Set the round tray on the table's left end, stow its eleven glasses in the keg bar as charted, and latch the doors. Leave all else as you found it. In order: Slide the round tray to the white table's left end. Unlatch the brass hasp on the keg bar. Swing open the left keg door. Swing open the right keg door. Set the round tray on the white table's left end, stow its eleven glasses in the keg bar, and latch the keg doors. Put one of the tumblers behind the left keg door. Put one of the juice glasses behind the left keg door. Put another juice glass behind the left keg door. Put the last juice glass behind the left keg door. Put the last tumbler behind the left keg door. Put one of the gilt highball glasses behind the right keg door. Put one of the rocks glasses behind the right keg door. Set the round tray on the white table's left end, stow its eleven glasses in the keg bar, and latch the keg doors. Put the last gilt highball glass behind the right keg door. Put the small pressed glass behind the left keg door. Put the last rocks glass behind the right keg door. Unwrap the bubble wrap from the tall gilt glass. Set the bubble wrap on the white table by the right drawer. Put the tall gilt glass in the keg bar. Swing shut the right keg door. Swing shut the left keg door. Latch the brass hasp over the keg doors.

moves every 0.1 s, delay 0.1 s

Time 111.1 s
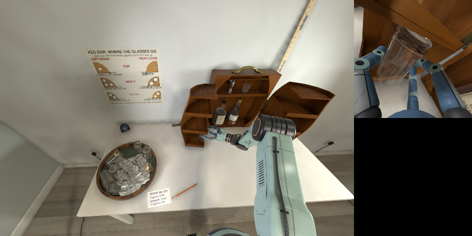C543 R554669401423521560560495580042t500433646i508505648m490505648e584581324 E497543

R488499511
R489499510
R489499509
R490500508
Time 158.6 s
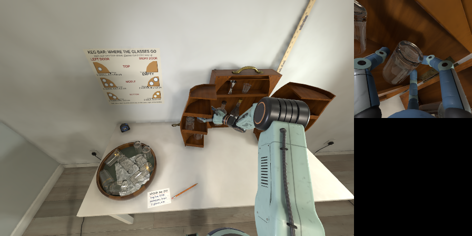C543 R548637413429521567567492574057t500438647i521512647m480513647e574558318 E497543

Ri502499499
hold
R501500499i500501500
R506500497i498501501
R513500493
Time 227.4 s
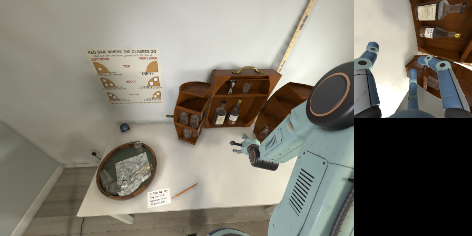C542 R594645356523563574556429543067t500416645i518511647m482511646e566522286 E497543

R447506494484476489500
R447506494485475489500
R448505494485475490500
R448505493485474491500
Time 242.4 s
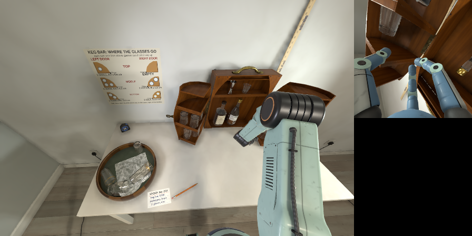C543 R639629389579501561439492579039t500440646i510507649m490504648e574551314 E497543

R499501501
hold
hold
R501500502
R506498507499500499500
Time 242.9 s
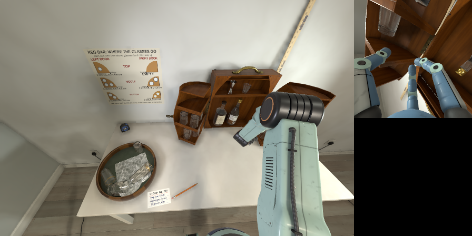C543 R639629389579501561439492579039t500440646i510507649m490504648e574551314 E497543

R512497512
R518498515499500499500
R521499516
R521500517
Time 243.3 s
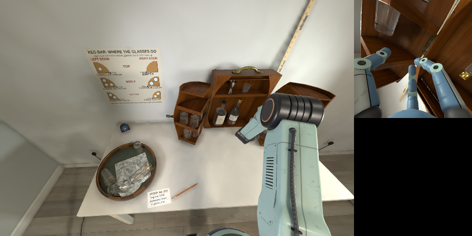C542 R645628395579501561439494579039t500440646i510507649m490504648e578554315 E497543

R521499517
R521500516
R521500516
R521500516
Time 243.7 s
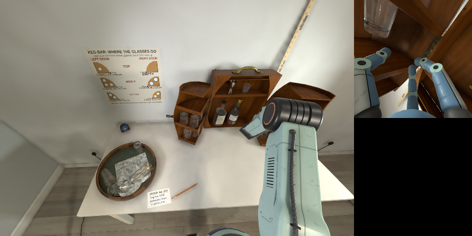C542 R654628402579501561439494579039t500440646i510507649m490504648e582559316 E497543

R521499517
R520500515
R518500513
R515500511
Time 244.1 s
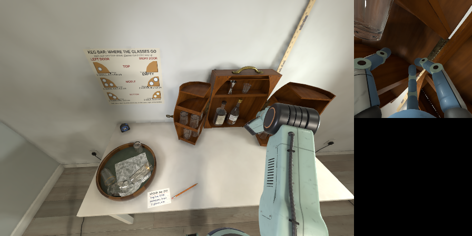C543 R663628409579501561439494579039t500440646i510507649m490504648e586565317 E497543

R511500509
R506500505
R502501501
R500505500
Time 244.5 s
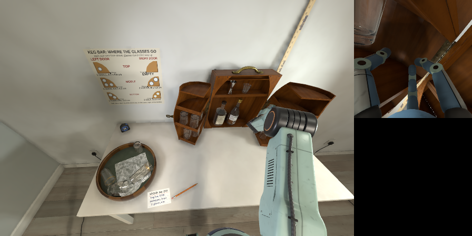C543 R667628412579501561439494579039t500440646i510507649m490504648e588568318 E497543

R500508500
R499509500
R499509500
R499509500
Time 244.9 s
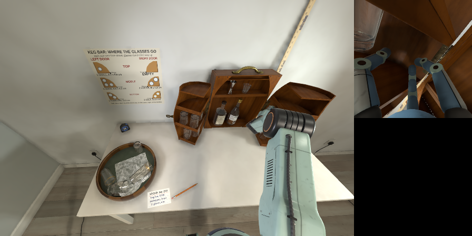C543 R667631412579501561439494579039t500440646i510507649m490504648e588571319 E497543

R499509500
R499506500
hold
hold
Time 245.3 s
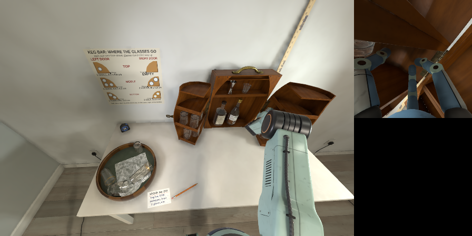C542 R666634412579501561439494579039t500440646i510507649m490504648e588572319 E497543

hold
hold
R500499500
R500499499
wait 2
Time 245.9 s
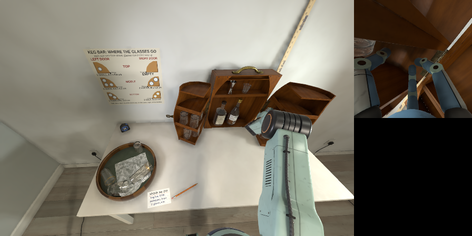C542 R666634412579501561439494579039t500440646i510507649m490504648e588572319 E497543

hold
Rt500493500i506502500m495505500
hold
Rt500493500i506503499m495504499
Ri506503499m496502499
hold
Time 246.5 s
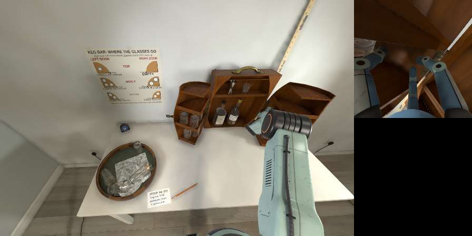C542 R666634412579501561439494579052t500432647i515509648m485508647e588572319 E497543

Ri502501498
Ri500500499
Ri500500499
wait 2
R491500493
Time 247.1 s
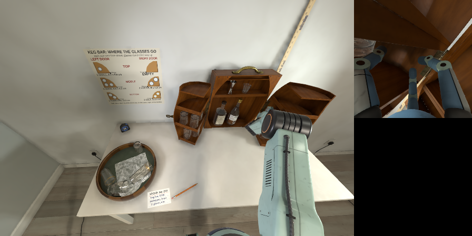C542 R666634412579501561439494579056t500432647i518510646m483509647e588572319 E497543

R481500486
R473500480
R467500475
R464500472
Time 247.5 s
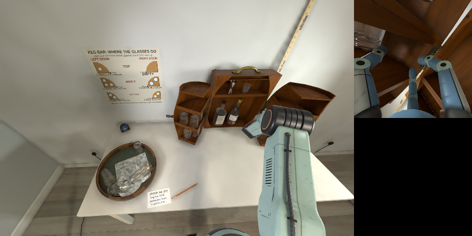C543 R655634403579501561439494579056t500432647i518510646m483509647e583564318 E497543

R461501472500500501500
R459502474501499504500
R456504476501498509500
R454506481501497515500
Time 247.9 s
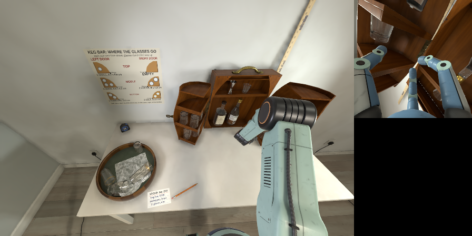C543 R638635392578506563438489578056t500432647i518510646m483509647e575554316 E497543

R451508484501497521500
R449510484501497524500
R449511483501497525500
R449511482501497525500
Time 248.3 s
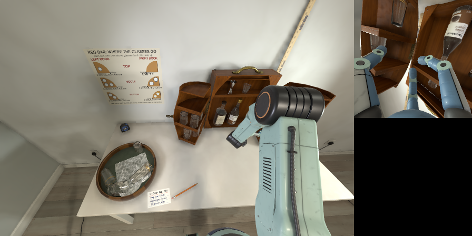C543 R616639385569529567441468574056t500432647i518510646m483509647e564542309 E497543

R450511482500498524500
R450511482499499524500
R449511482499499525500
R449510483499499524500
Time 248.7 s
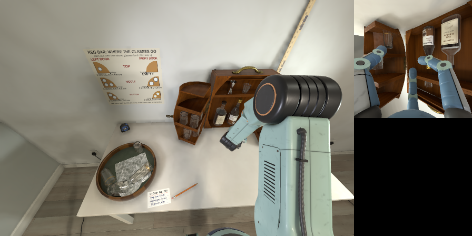C542 R594645377553550568455449573056t500432647i518510646m483509647e557533302 E497543

R449510484498499524500
R449510485497500524500
R448509485497501523500
R447509486496501523500
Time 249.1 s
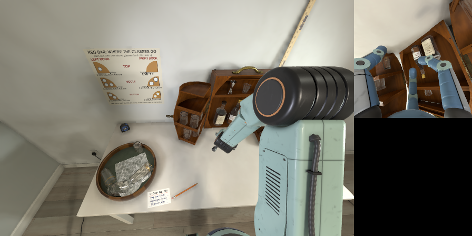C542 R571649370533567566475439575056t500432647i518510646m483509647e551527295 E497543

R447508487495501522500
R447508487494501522500
R447507488494501521500
R448506488493502519500
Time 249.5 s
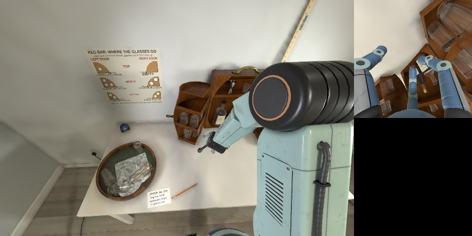C542 R548653364512579560496440580056t500432647i518510646m483509647e546524291 E497543

R447506487491503518500
R446505487490503517500
R446505486490503516500
R446505486489503515500
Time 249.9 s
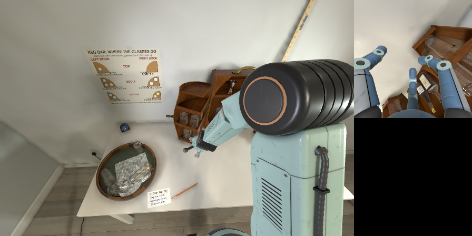C542 R525656357494587549513452587056t500432647i518510646m483509647e540524289 E497543

R446504486488504514500
R446503485488505512500
R444503485488505510500
R444503486488505509500
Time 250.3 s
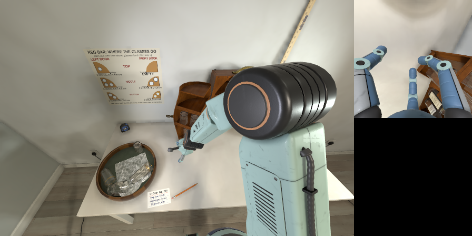C542 R502658350482592534527471592056t500432647i518510646m483509647e533525290 E497543

R444502487488506507500
R444502486488506505500
R445503486488506504500
R446504487489506504500
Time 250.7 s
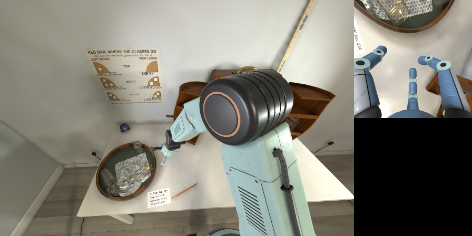C542 R479660344477595520537490592056t500432647i518510646m483509647e523529291 E497543

R446504488490506503500
R445504489490507502500
R444504490491507502500
R445505490492507501500
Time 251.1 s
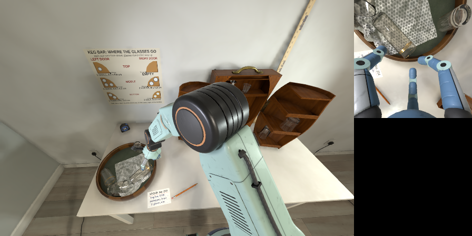C543 R455662339476597509547504588056t500432647i518510646m483509647e511537292 E497543

R446505489492507500500
R446505489493507500500
R445505489494507500500
R445506488495507499500
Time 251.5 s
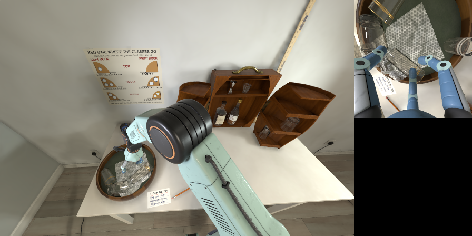C543 R432664334478597501556512582056t500432647i518510646m483509647e498547292 E497543

R446507486495507499500
R447507484496508499500
R453507484497508499500
R470504489498505499500
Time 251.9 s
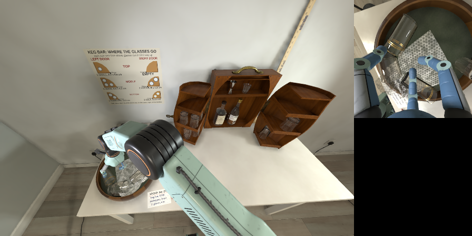C543 R410667327480598497565515574056t500432647i518510646m483509647e485561289 E497543

R489501496
hold
hold
hold
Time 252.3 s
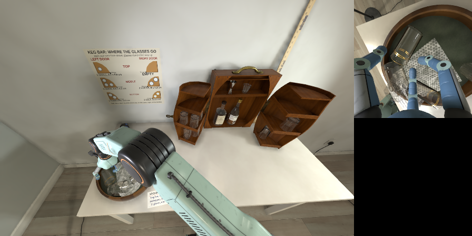C543 R407667326481598497567516573056t500432647i518510646m483509647e483563288 E497543

R500501500
hold
R500501501
hold
hold
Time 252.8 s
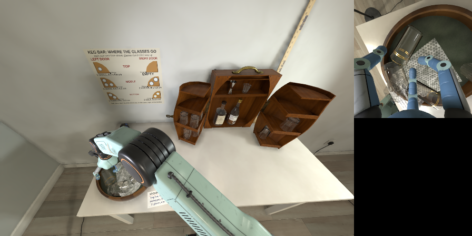C542 R407668326480598497567516573056t500432647i518510646m483509647e483563288 E497543

hold
Rt500497500i498499500
hold
Ri499499500
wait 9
R500499499
hold
R500500500
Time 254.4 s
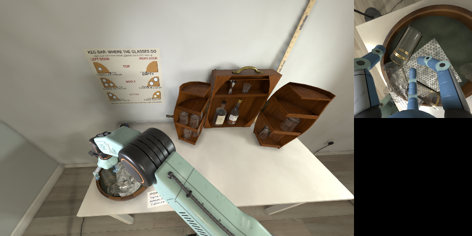C543 R407667326480598497567516573057t500429647i517509646m483509647e483563288 E497543

hold
R500503500
R499515500
R498529500501501501500
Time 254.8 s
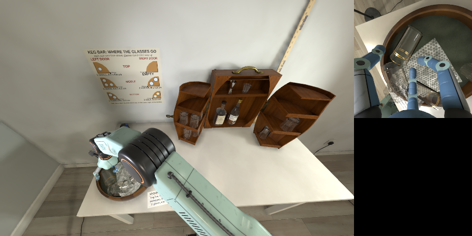C542 R407670326480598497567516573057t500429647i517509646m483509647e482565289 E497543

R497533500
R497530500
R497523500
R498518500
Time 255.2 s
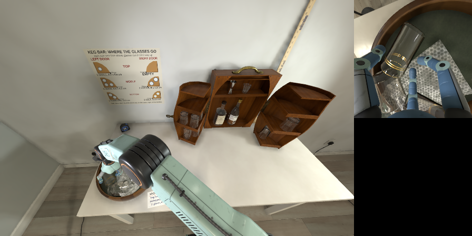C543 R405683326480598498567516573057t500429647i517509646m483509647e479573290 E497543

R499510500
hold
hold
hold
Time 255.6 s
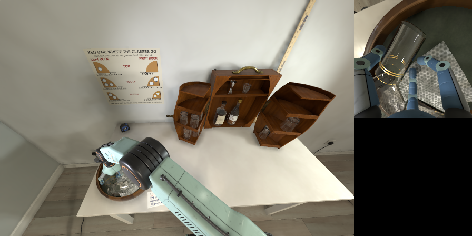C542 R405685326480598498567516573057t500429647i517509646m483509647e479575290 E497543

Rt500515501i494497501m506497501
Rt500516501
Rt500518501i494497501m506497501
Rt500520499i493496499m507495499
Rt500522499i493495499m508493498
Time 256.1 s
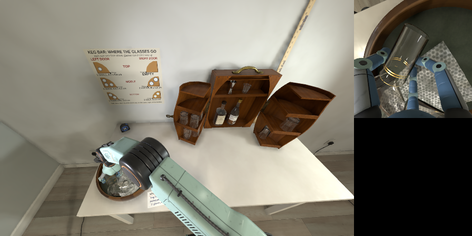C542 R405685326479598498567516573044t500442647i512508649m487509649e479575290 E497543

Rt500523498i492493497m508492496
Rt500523498i493491497
Rt500523497
Rt500523497i493490496m507490496
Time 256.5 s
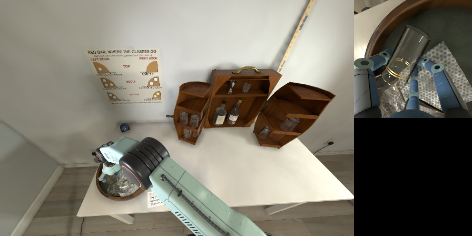C542 R405685326479598498567516573042t500446647i512511650m488512650e479575290 E497543

hold
hold
R499485501
R499469503
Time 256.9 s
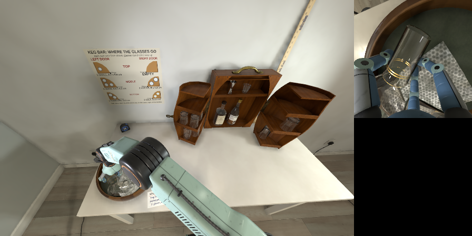C542 R405685326479598497567516573042t500447647i512512650m487513651e479573290 E497543

R499458503
R503458504500499499500
R512465509499498498500
R524476515499497496500
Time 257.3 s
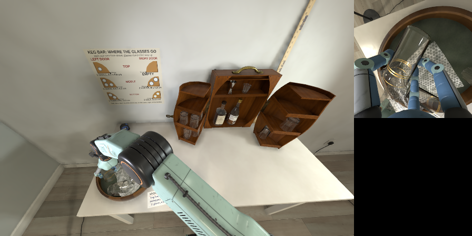C542 R406667328480598498566515573042t500447647i512512651m488513651e483563289 E497543

R536487519499496495500
R544493520498496494500
R549497519498495494500
R551497519498495493500
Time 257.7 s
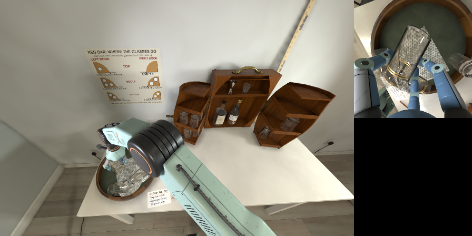C543 R422662336488599494563512577042t500447647i512512651m488513651e491557294 E497543

R552497517497494494500
R552496515497494494500
R553495514497494495500
R553495512497494495500
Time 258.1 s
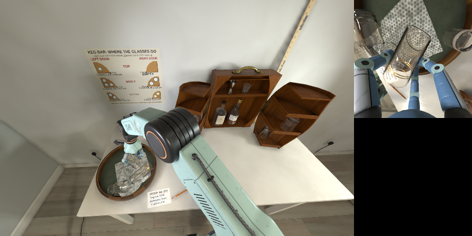C543 R445661343497599490557510581042t500447647i512512651m488513651e501551298 E497543

R553495511498493496500
R554495510499492496500
R554495508499492497500
R554495507499491497500
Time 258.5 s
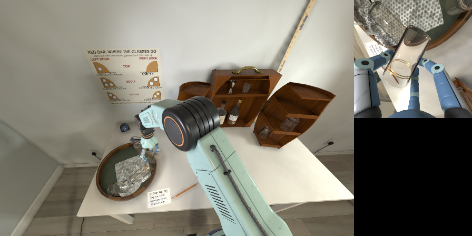C543 R469659347503599487548510587042t500447647i512512651m488513651e511545300 E497543

R554495507501491498500
R555495507502490498500
R554496506503489499500
R554497506504488499500
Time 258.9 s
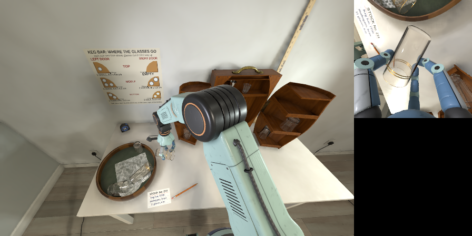C543 R492657350507599489535507593042t500447647i512512651m488513651e523537300 E497543

R554499506505487499500
R555500507506486499500
R555500506507485498500
R555501506508485498500
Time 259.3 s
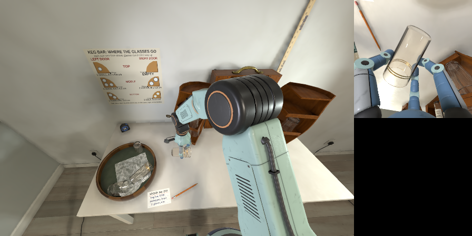C543 R516657353509600499516500599042t500447647i512512651m488513651e534531297 E497543

R554502505509484497500
R555503504509484497500
R554503503508485497500
R555504502507485496500
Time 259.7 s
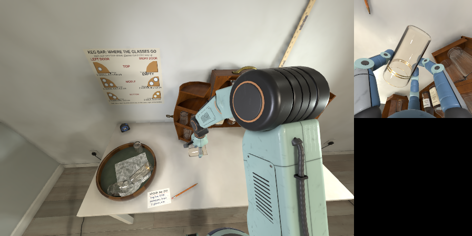C542 R540658355510598514492487599042t500447647i512512651m488513651e544527294 E497543

R554505500507485496500
R554505498507485496500
R554506497506485495500
R555507496506485495500
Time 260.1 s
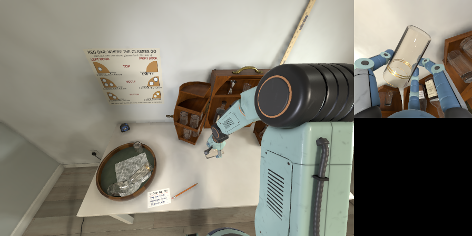C543 R563660355511596526469478592042t500447647i512512651m488513651e555526294 E497543

R555507495506486495500
R555507495505486495500
R555508495506487495500
R556508495507488495500
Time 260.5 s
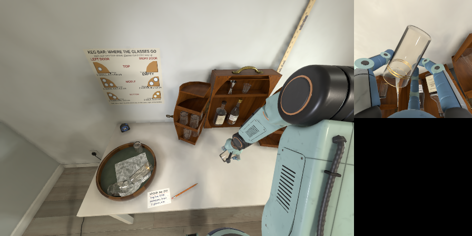C542 R586664353510593537448473581042t500447647i512512651m488513651e569528294 E497543

R556508496507488494500
R555508498508488493500
R555509500509489493500
R554509502510489493500
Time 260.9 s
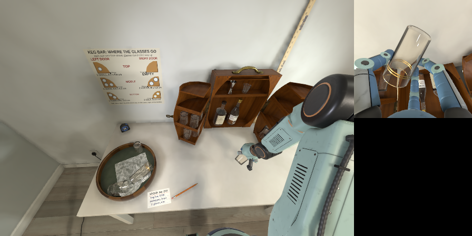C543 R610668352509587549432470566042t500447647i512512651m488513651e585534295 E497543

R555508505512489492500
R554507508513490491500
R554505510515491490500
R553504512516491488500
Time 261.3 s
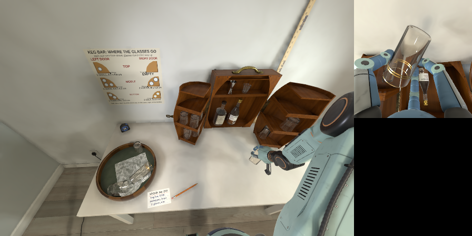C542 R633671355509575565418468548042t500447647i512512651m488513651e602545294 E497543

R553502514518491486500
R552500515519491485500
R551497516521491483500
R549495514522492482500
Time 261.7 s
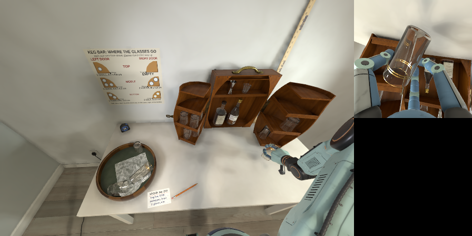C543 R656671361511553584407476528042t500447647i512512651m488513651e618561291 E497543

R546493510523493480500
R539492506522494480500
R523495502514497487500
R507498501506499495500
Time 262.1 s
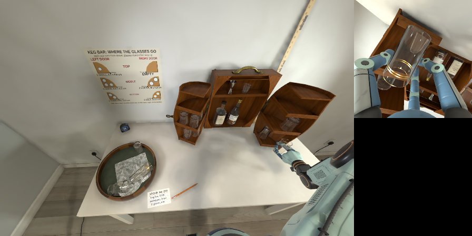C543 R674667365512521597401497513042t500447647i512512651m488513651e628579288 E497543

hold
hold
hold
hold
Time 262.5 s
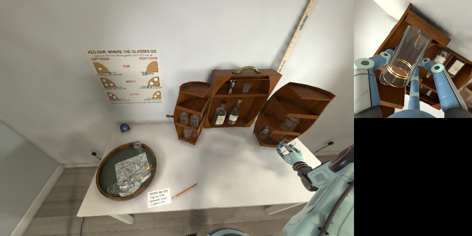C543 R675667365512518598401498512042t500447647i512512651m488513651e629580288 E497543

R499501508
R499503515
R500503521
R502501523
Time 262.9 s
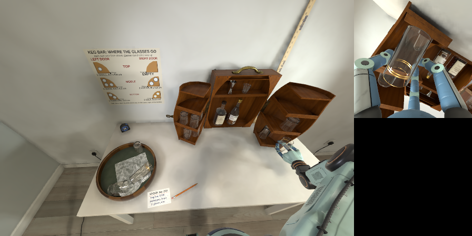C543 R675668370512518598401498512042t500447647i512512651m488513651e627582290 E497543

R503500524
R503499524
R502499522
R502500519
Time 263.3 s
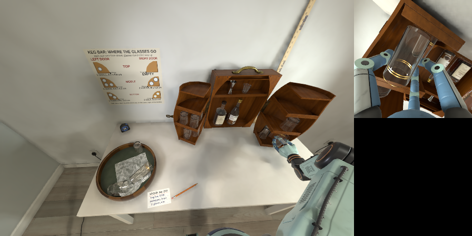C543 R676668380512518598401498512042t500447647i512512651m488513651e625586294 E497543

R501500516
R501499512
R501500507500501501500
R501501502
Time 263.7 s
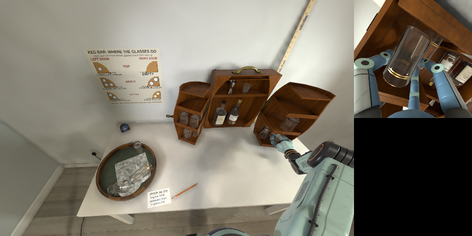C543 R677668387512518598401498512042t500447647i512512651m488513651e624588297 E497543

R500505500500500500500
R500507499
R500509499
R500508500
